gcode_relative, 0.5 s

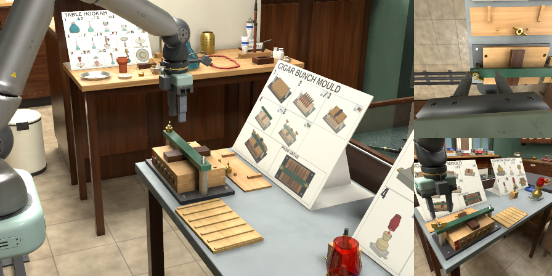R 532 112 146, 0 0 -100, 7 -100 0, 51. Camera 42 -1221 612, 37 86 -35, 92 -40 0

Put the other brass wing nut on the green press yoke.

G91 G1 X71.0 Y-86.8 Z-2.3 A0.0 B0.1 C-23.4 S62.2
